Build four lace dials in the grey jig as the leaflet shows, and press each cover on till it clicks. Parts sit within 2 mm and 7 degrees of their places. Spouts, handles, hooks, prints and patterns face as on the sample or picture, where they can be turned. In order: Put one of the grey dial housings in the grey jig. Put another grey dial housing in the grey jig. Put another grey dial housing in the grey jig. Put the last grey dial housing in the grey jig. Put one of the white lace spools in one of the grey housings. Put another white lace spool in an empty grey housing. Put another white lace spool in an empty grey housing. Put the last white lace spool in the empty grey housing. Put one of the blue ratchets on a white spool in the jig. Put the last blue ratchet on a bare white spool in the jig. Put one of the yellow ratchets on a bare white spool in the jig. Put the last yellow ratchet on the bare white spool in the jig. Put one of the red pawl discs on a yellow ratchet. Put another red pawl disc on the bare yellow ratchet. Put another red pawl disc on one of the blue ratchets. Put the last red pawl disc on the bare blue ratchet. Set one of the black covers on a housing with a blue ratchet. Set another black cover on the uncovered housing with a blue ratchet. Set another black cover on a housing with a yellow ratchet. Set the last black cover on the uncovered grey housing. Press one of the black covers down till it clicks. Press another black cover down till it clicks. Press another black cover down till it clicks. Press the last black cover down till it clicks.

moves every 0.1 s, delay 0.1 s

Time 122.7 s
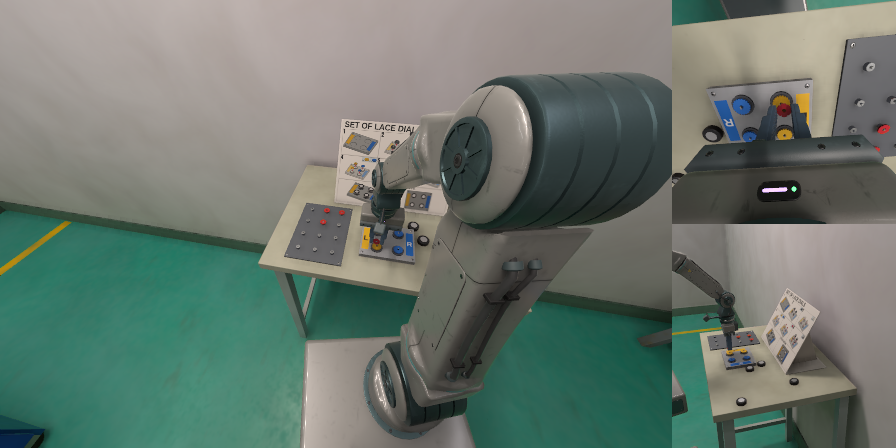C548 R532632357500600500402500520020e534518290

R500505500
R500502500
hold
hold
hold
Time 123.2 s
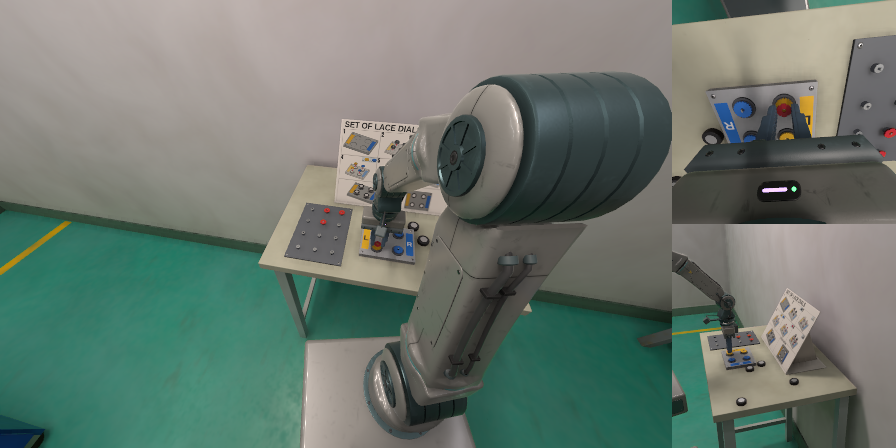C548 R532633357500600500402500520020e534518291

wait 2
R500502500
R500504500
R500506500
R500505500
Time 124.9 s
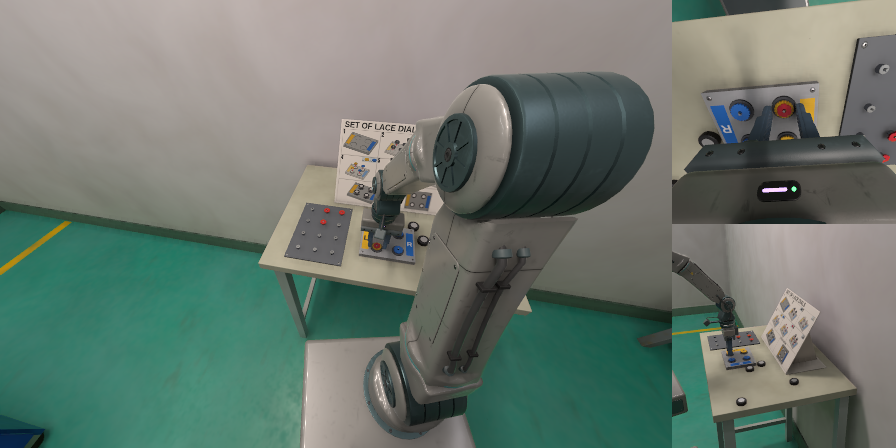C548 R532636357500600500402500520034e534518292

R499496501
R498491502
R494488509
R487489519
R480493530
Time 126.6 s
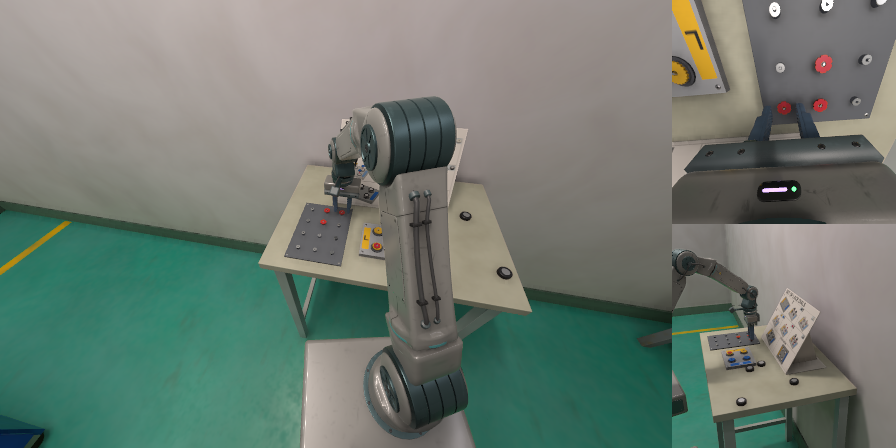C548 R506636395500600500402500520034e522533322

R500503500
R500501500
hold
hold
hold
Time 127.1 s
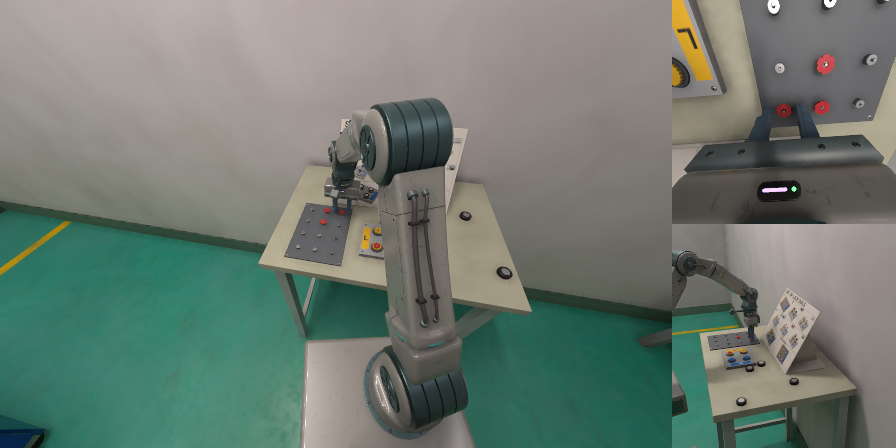C548 R506637395500600500402500520034e522533323

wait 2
R501500500500500499480
hold
R500500500500500500500
hold
R500497499
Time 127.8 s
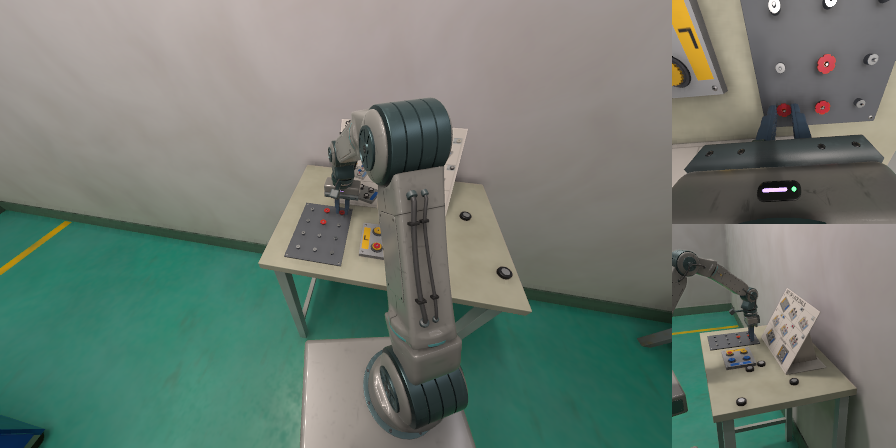C548 R506637395500600500402500520020e521533323

R501490499
R507484495
R518481488
R529485479
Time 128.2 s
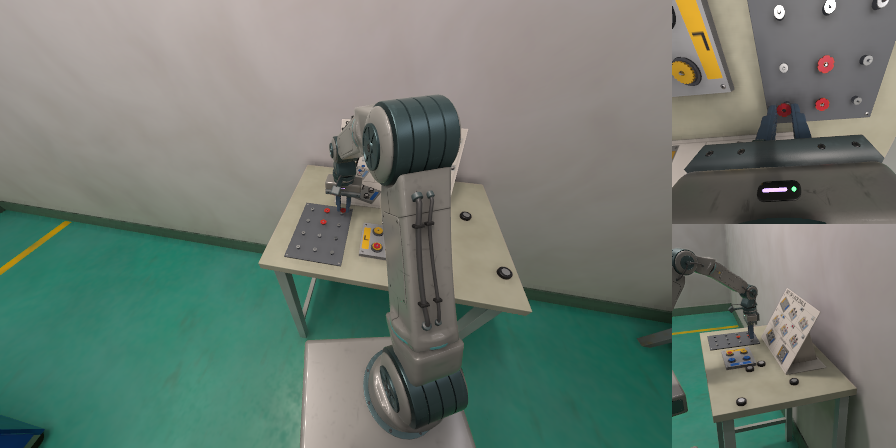C548 R509631393500600500402500520020e524530318

R537491472
R541497469
R542499469
R539501471
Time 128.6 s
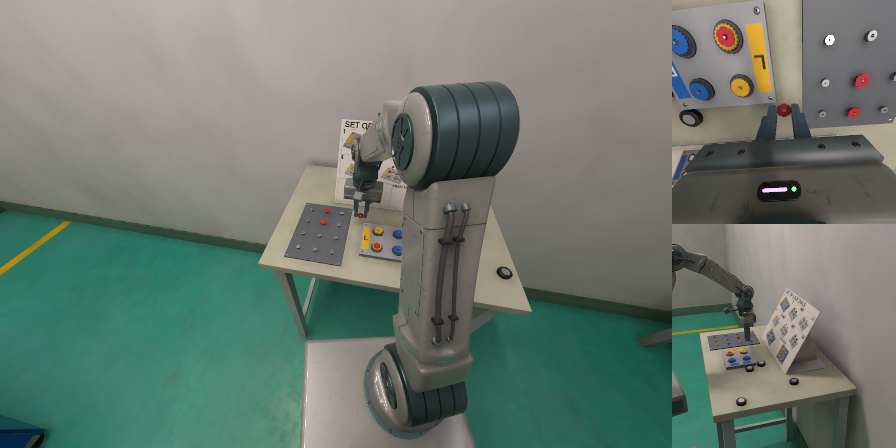C548 R525629381500600500402500520020e530523307

R532504476
R522507483
R511509492
R504508498
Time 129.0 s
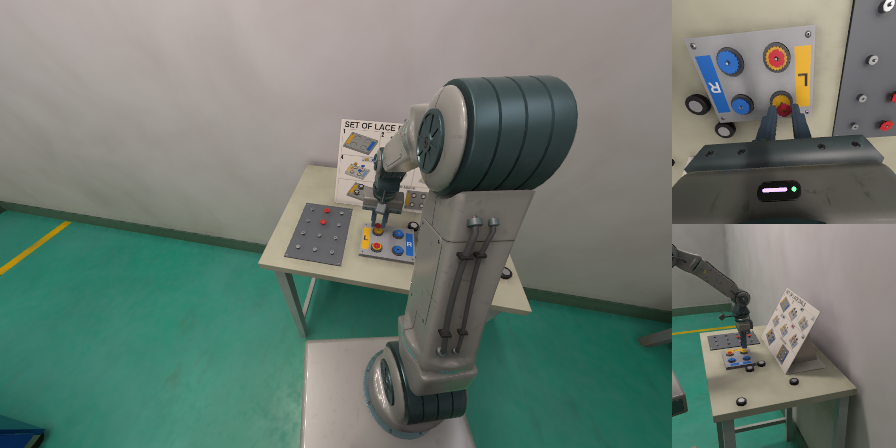C548 R535632373500600500402500520020e533522303

R500505500
R500502500
hold
hold
hold
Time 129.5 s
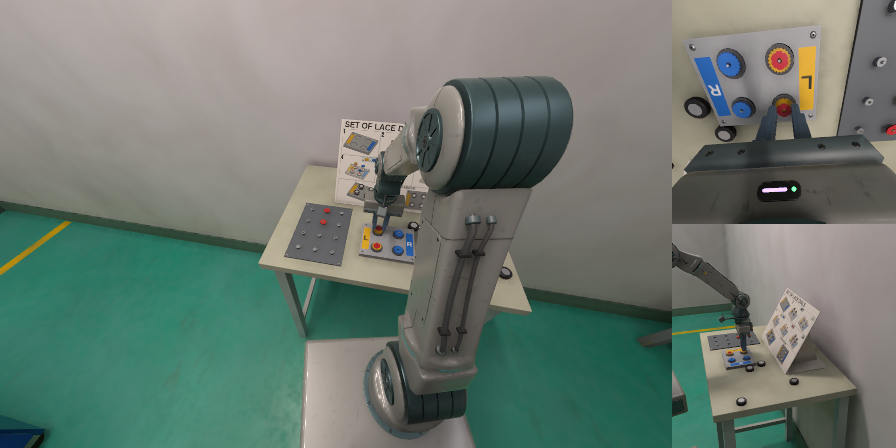C548 R535633373500600500402500520020e533522304

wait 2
R500502500
R500504500
R500505500
R500504500
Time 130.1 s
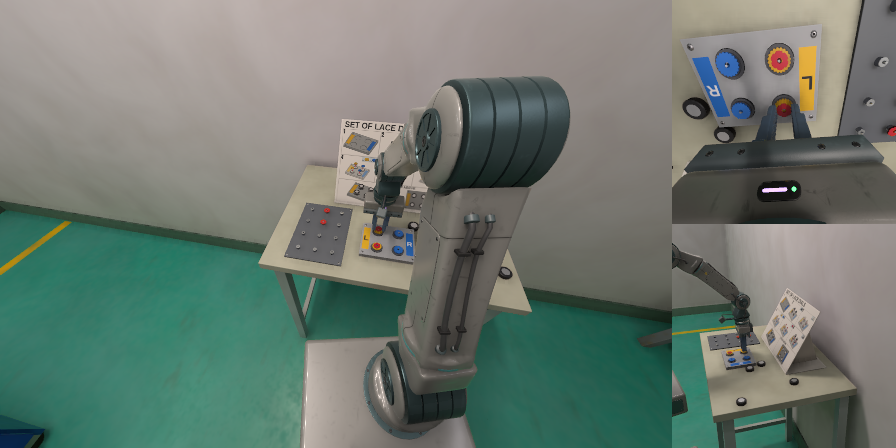C548 R535634373500600500402500520020e533522305

hold
R500501500
hold
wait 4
R500500500500500500514
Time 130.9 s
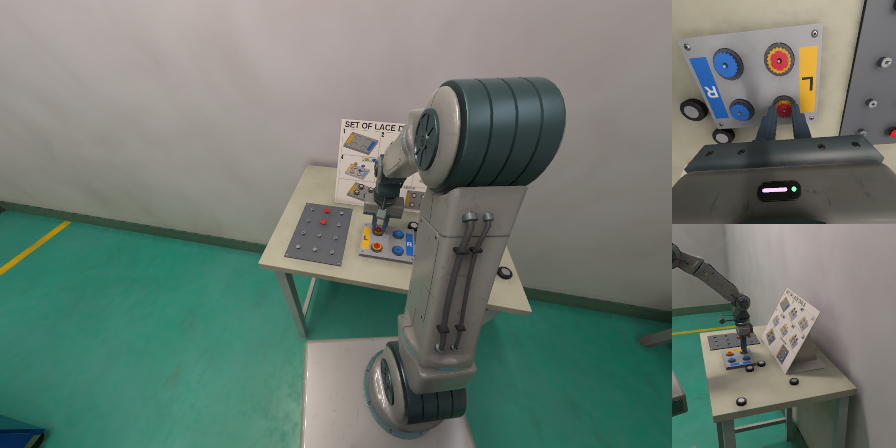C548 R535635373500600500402500520020e533522305

hold
hold
hold
R499497500
R498491500
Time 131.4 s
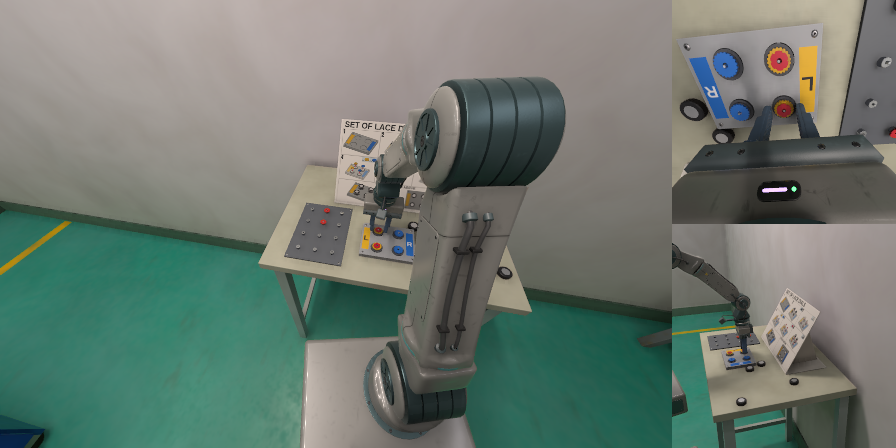C548 R535635373500600500402500520034e533522305

R490488502
R477490505
R464494509
R456497510
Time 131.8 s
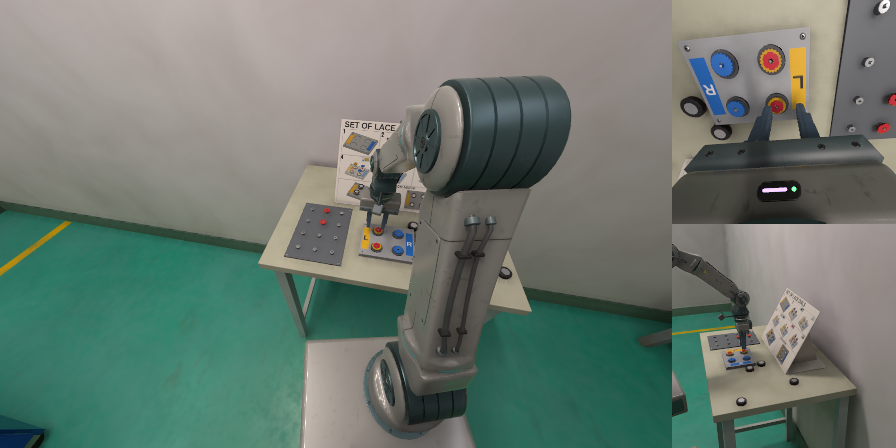C548 R529631375500600500402500520034e531522304

R453499511
R452500511
R452501511
R452501511
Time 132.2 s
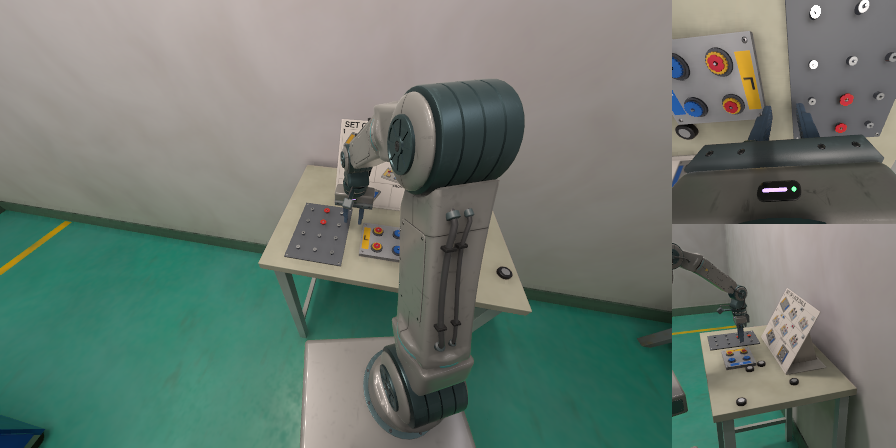C548 R509631379501600500402501520034e525525309

R456503510
R462506508
R473508506
R486511503
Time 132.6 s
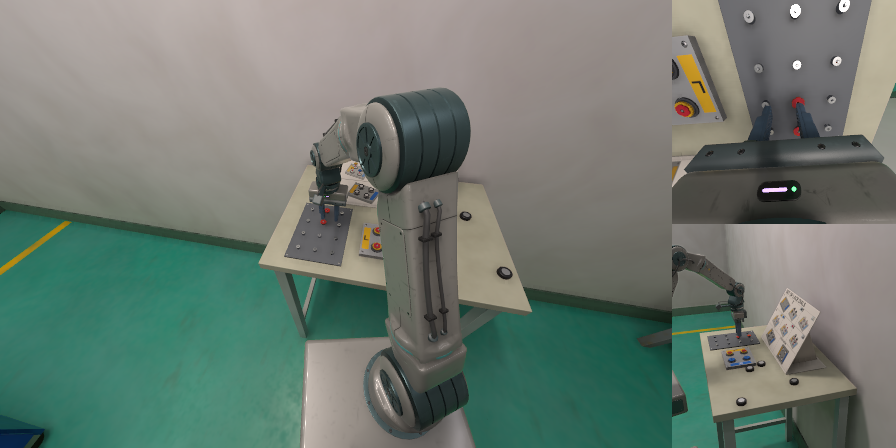C548 R492632383501600500402501520034e518529315

R496511501e493504504
R500509500
R500506500
R501504500
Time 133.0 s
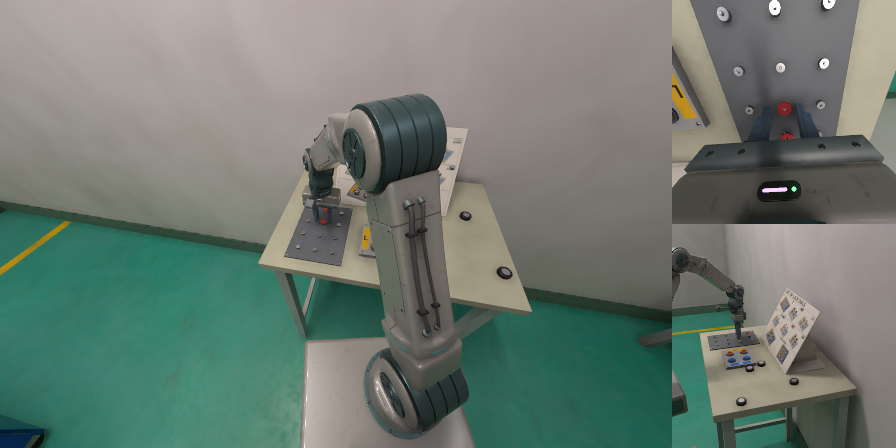C548 R490636384500600500402500520034e516530316

R501502500
hold
hold
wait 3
R500500500500500500480
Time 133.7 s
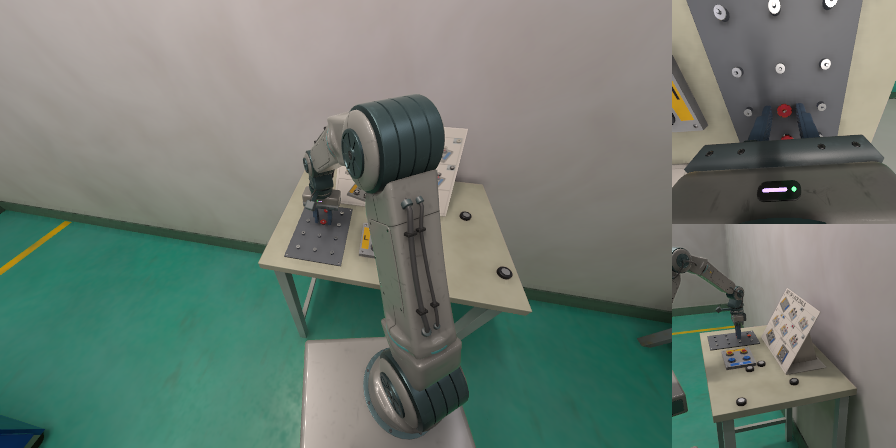C548 R490637384500600500402500520034e516530316

hold
hold
hold
R500496500
R501490500
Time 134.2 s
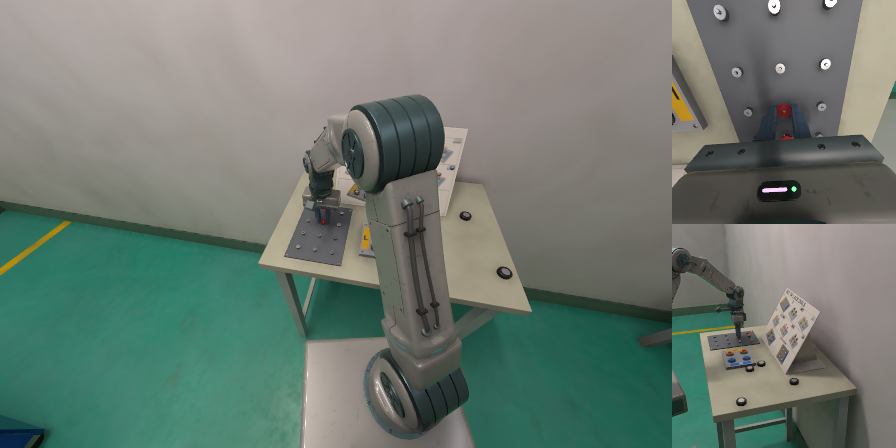C548 R490637384500600500402500520020e516530316

R507485496
R518482491
R530484485
R538491481
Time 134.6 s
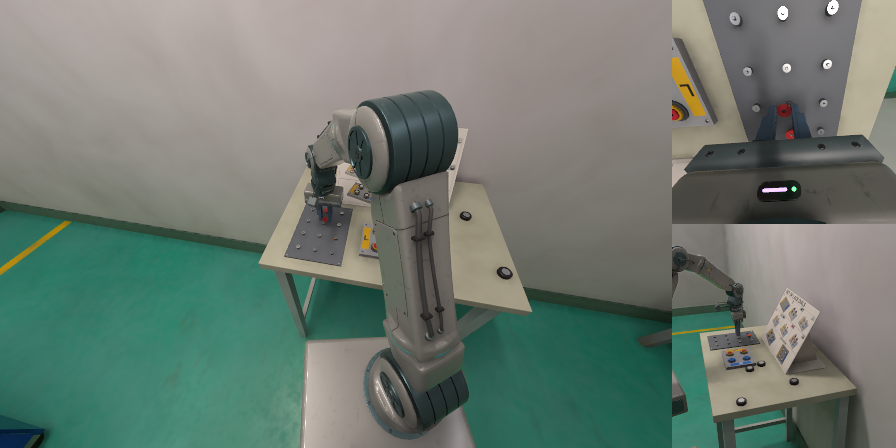C548 R495631381500600500402500520020e520526310

R543496478
R544499477
R545499477
R545500478
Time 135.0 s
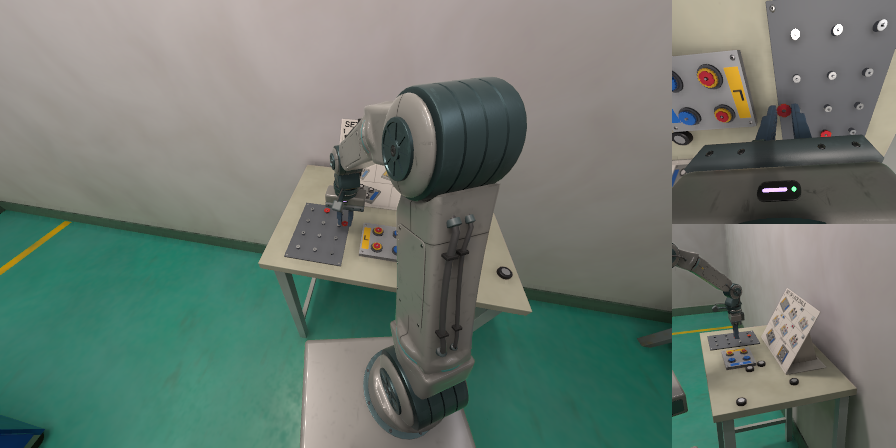C548 R512629372500600500402500520020e528521301

R544499478
R544499477
R545500477
R545501478
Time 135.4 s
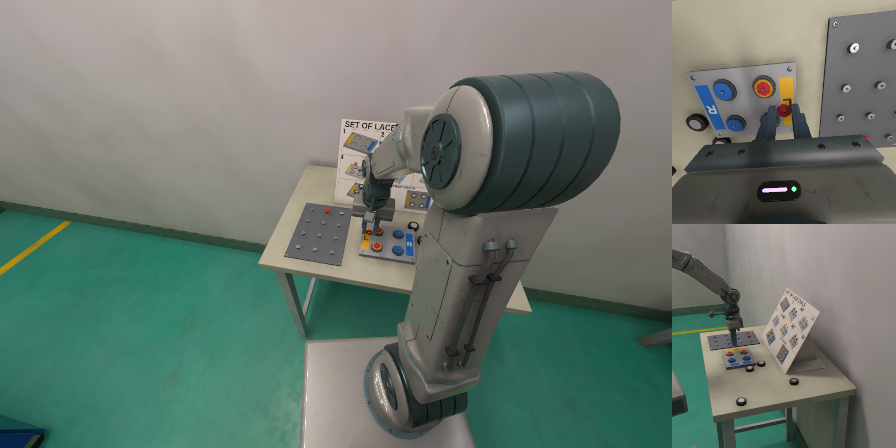C548 R531629363500600500402500520020e534518292

R541502480
R533504483
R523507488
R511508494
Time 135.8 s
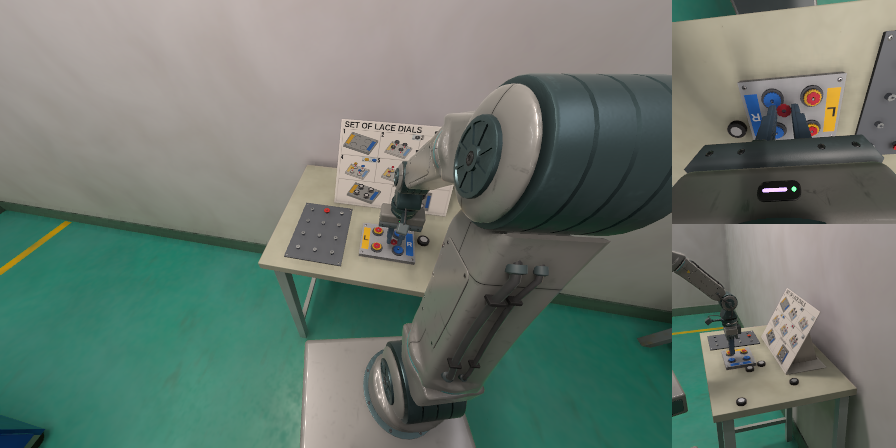C548 R546631355500600500402500520020e537517287

R503507498
R500505500
hold
hold
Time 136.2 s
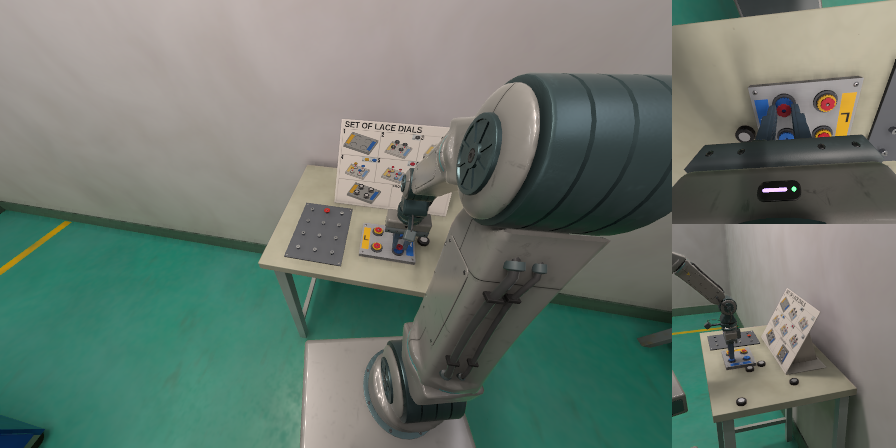C548 R548633354500600500402500520020e537517289

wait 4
R500502500
R500504500
R500505500
R500505500
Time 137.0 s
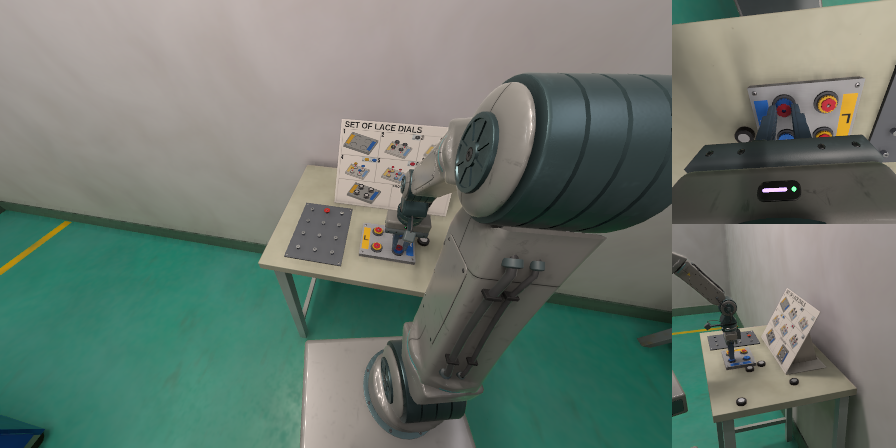C548 R548634354500600500402500520020e537518290

R500504500
hold
hold
hold
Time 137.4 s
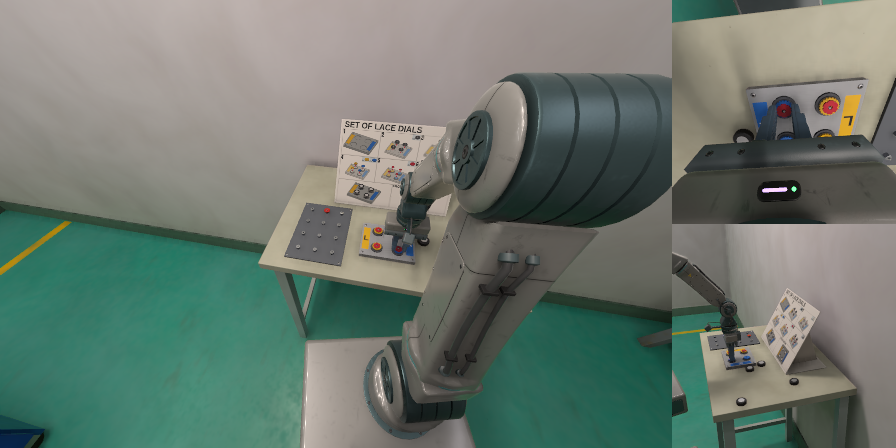C548 R548635354500600500402500520020e537518290

hold
hold
hold
R500500500500500500514
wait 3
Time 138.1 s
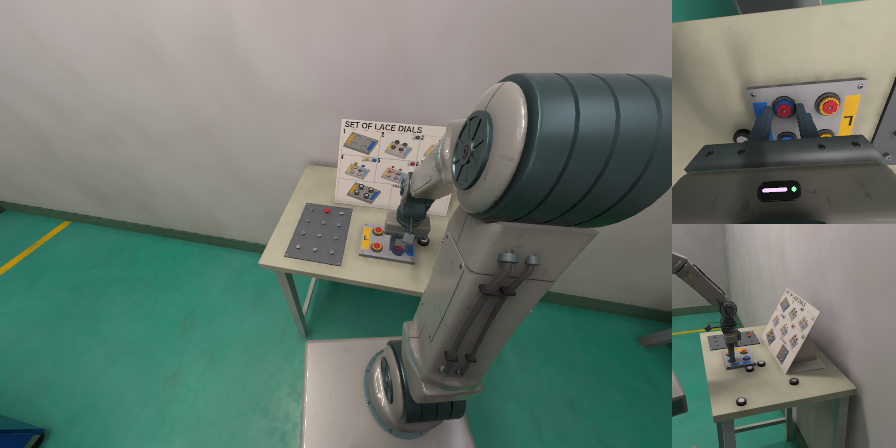C548 R548635354500600500402500520034e537518290

R499497501
R498491502
R491488507
R480489515
R470493524
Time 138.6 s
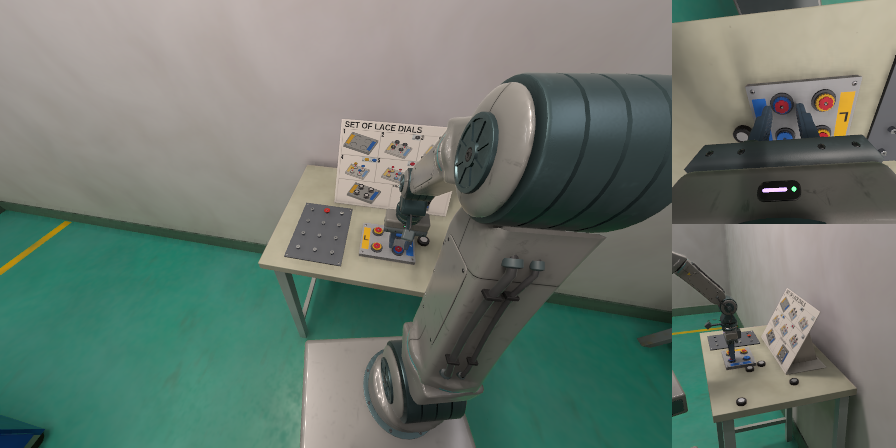C548 R545632356500600500402500520034e536518290

R464497529
R461499531
R459500532
R459501532
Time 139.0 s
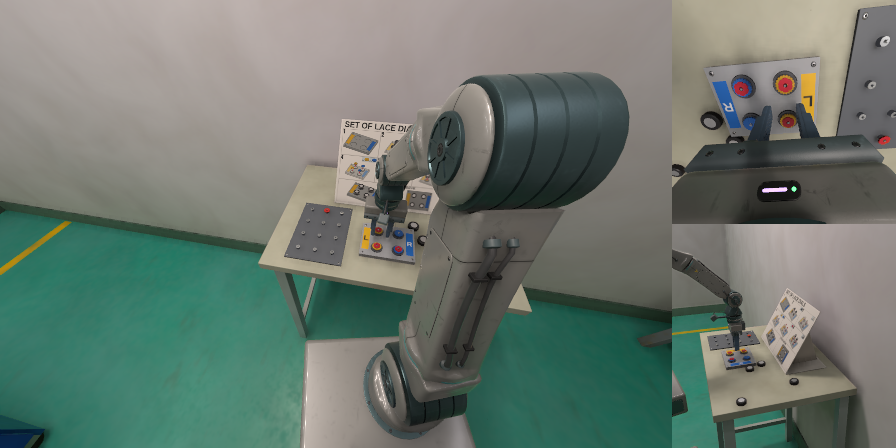C548 R530630368501600500402501520034e531520299

R459501532
R460500532
R460500532
R459501532
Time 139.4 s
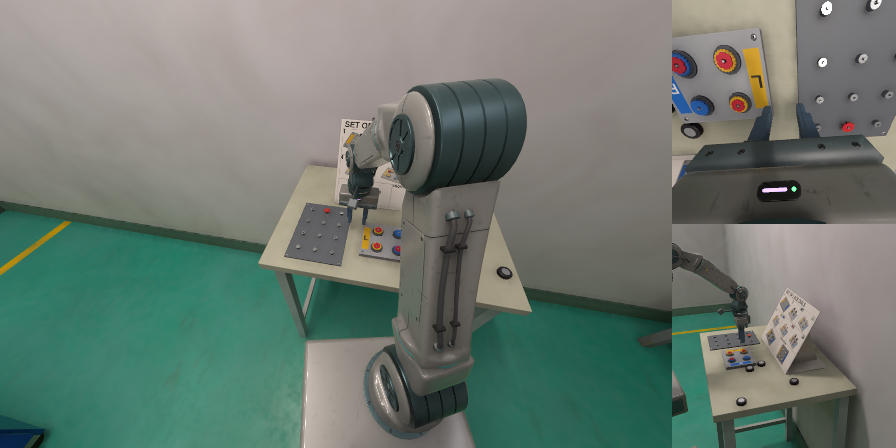C548 R513630381501600500402501520034e525526311

R459501532
R463502529
R469505525
R478508518
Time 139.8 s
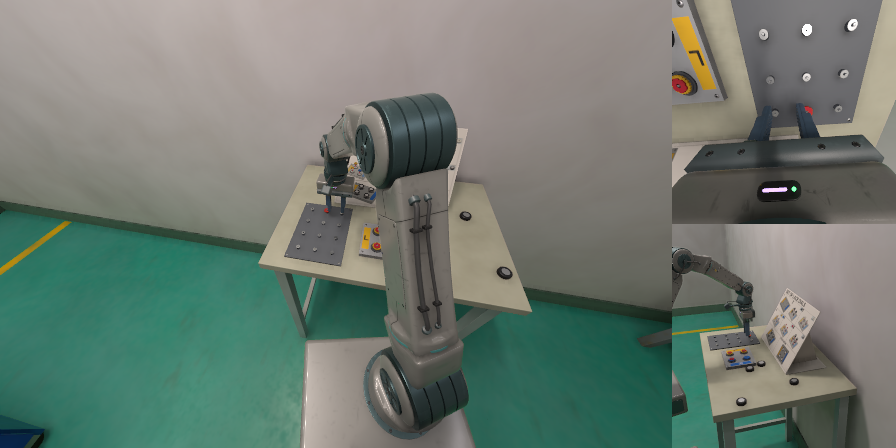C548 R497631394501600499402501520034e518533321

R487511510
R495511503
R499510501
R500507500
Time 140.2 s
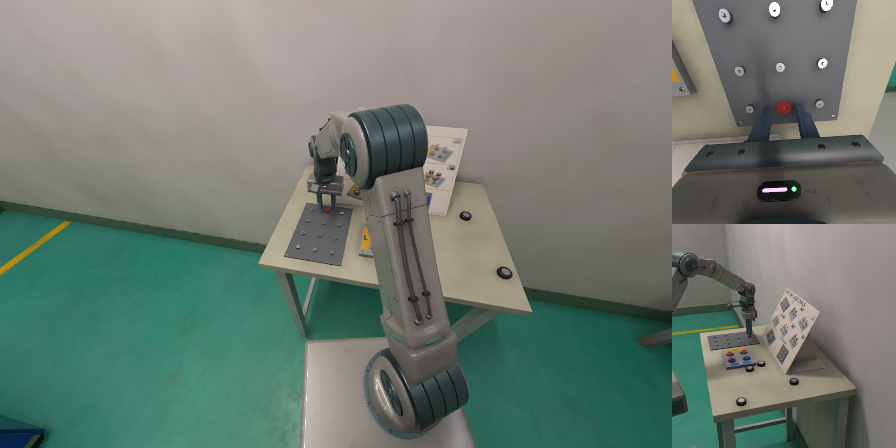C548 R493635398500600500402500520034e515536325

R501503500
R501501500
hold
hold
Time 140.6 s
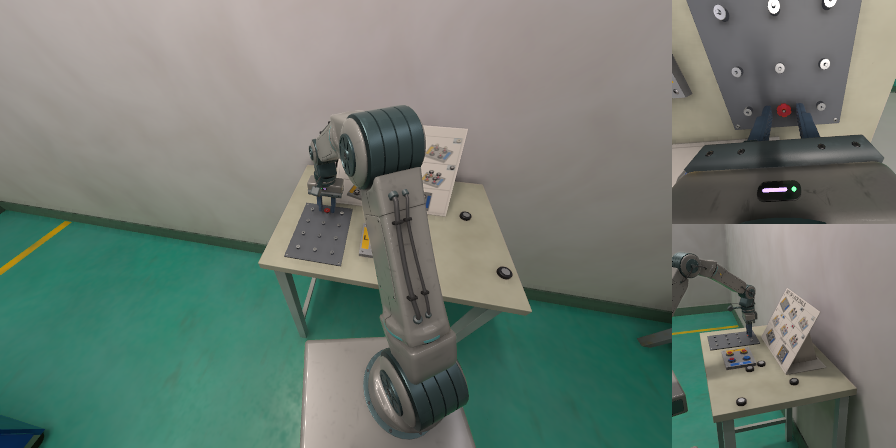C548 R493637398500600500402500520034e515536325

hold
hold
hold
R500500500500500500480
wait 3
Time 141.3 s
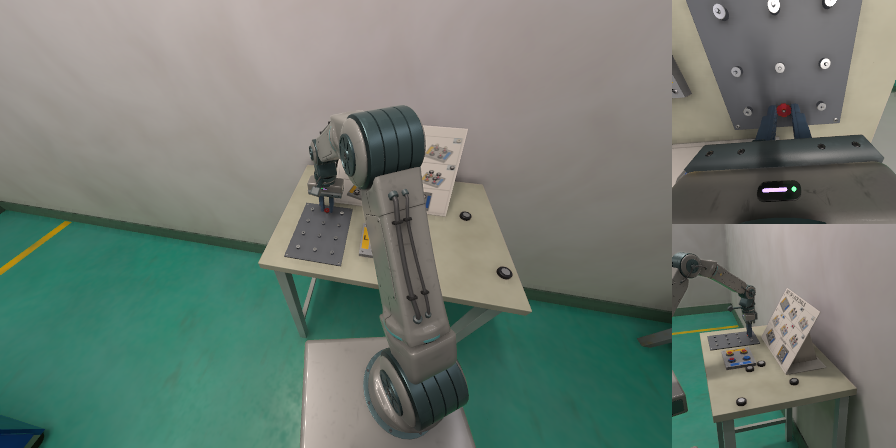C548 R493637398500600500402500520020e515536325

R500496499
R501490499
R507484496
R518482492
R530485487
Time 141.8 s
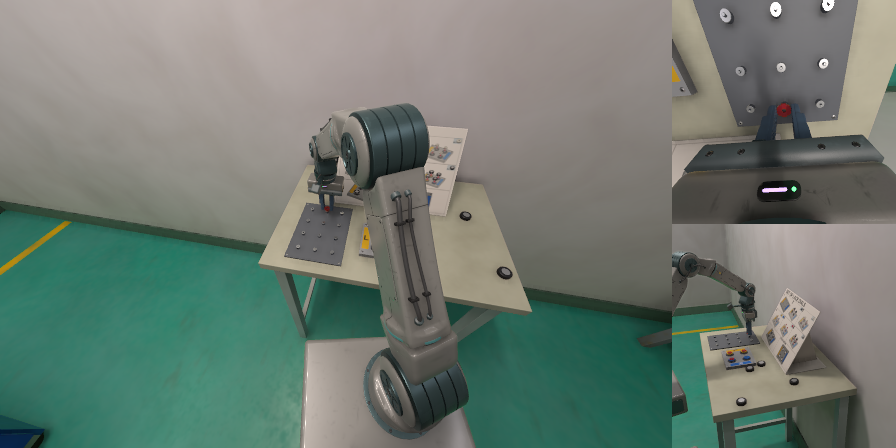C548 R495632397500600500402500520020e518533322

R539491482
R543496480
R545498479
R545499479
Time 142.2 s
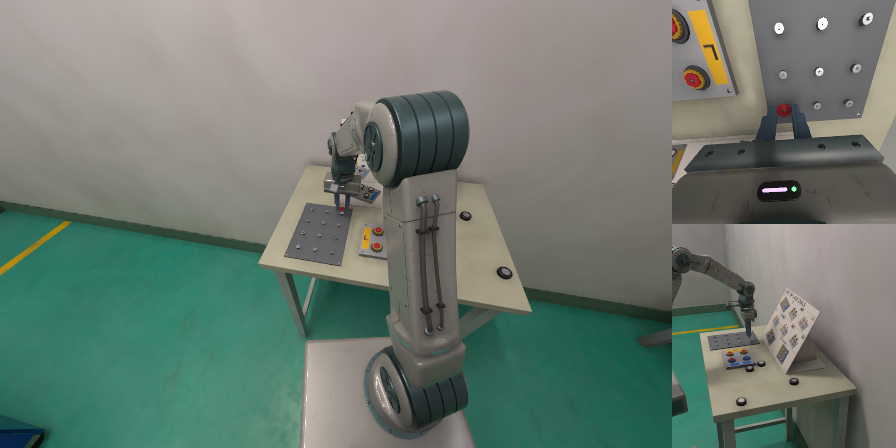C548 R510629390500600500402500520020e525527314

R545500479
R545500479
R545500479
R545500479
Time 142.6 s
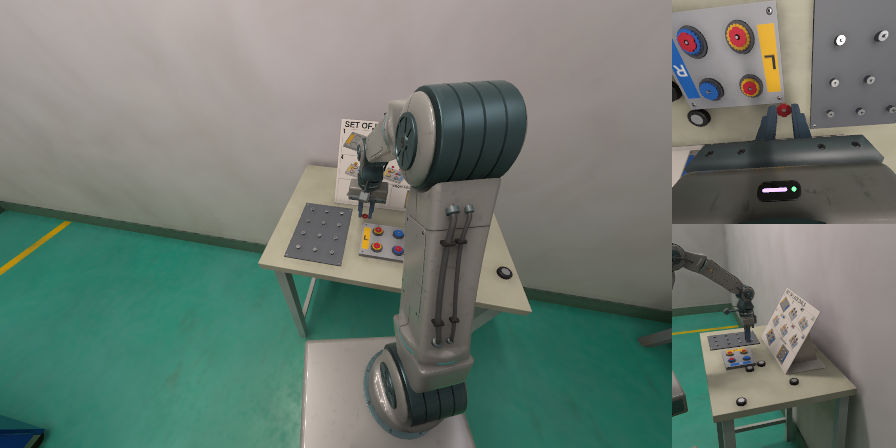C548 R529629381500600500402500520020e532523306

R545500479
R541502480
R534504483
R523506489
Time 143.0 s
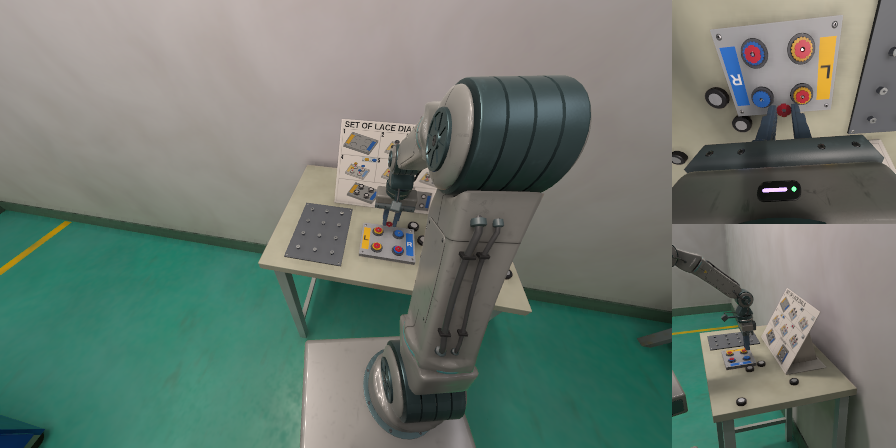C548 R547630372500600500402500520020e537521301

R511508495
R504508499
R501505500
R500502500
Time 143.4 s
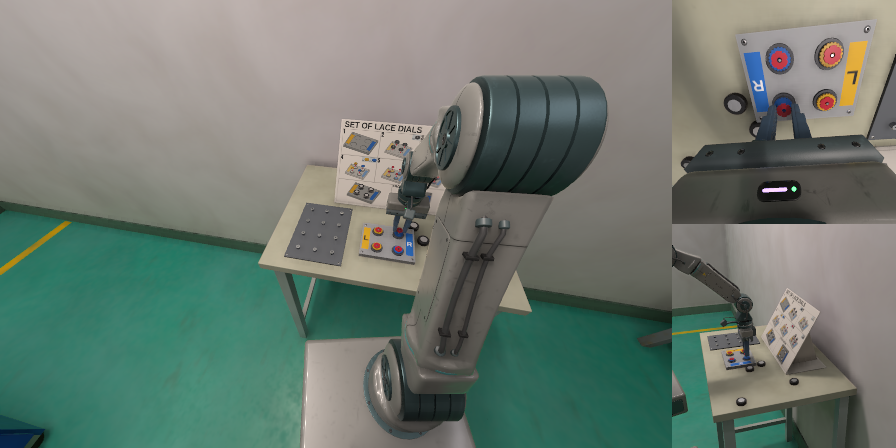C548 R551633370500600500402500520020e538521302

hold
hold
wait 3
R500502500
R501504500
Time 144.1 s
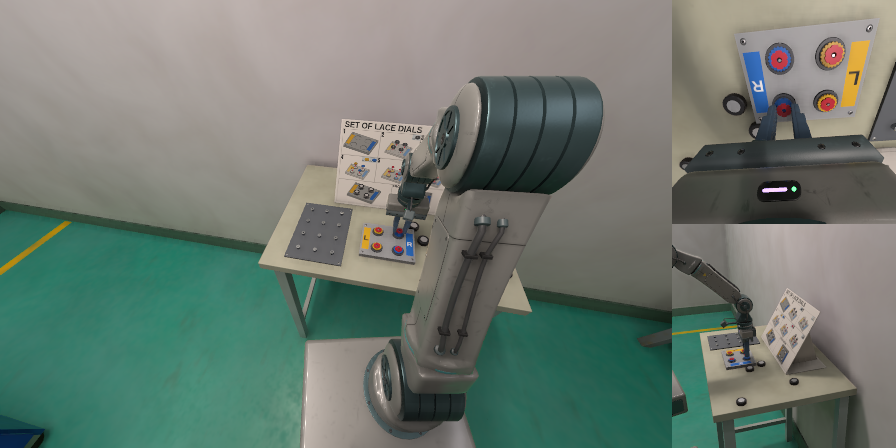C548 R551633370500600500402500520020e538521302

R501505500
R500505500
hold
R500502500
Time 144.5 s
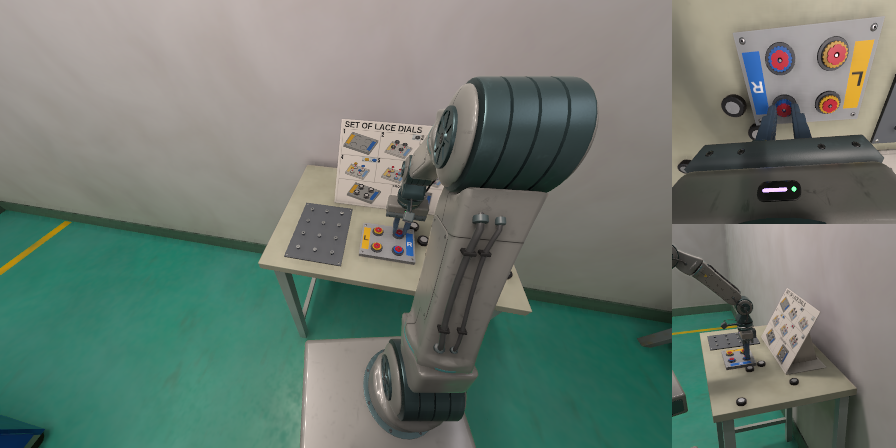C548 R551635370500600500402500520020e538522304

hold
hold
hold
hold
hold
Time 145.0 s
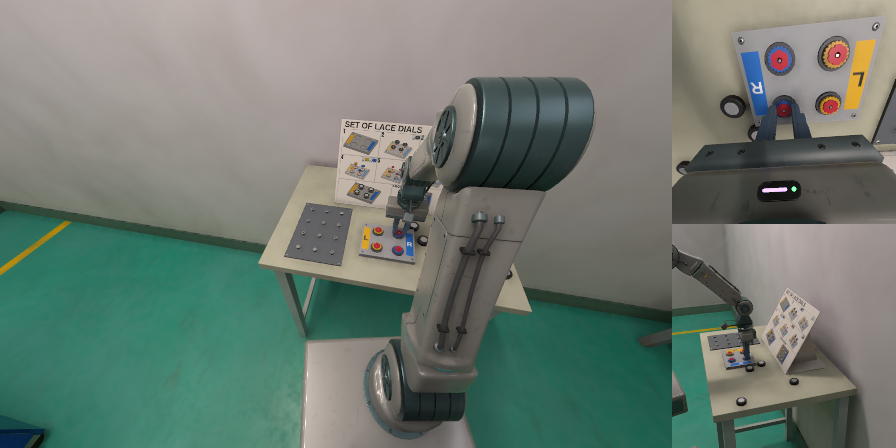C548 R551635370500600500402500520020e538522304

R500500500500500500529
hold
hold
hold
R500499500
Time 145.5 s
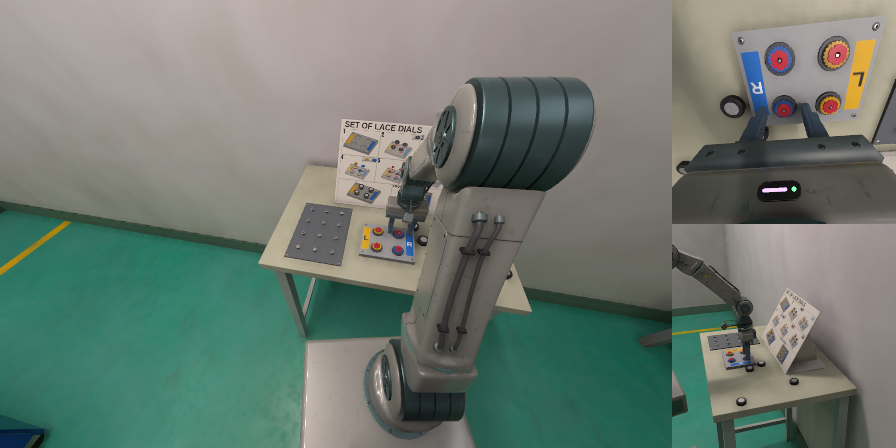C548 R551635370500600500402500520049e538522304

R500497500
R500495500500501500500
R501493500500502500500
R504492499500505500500
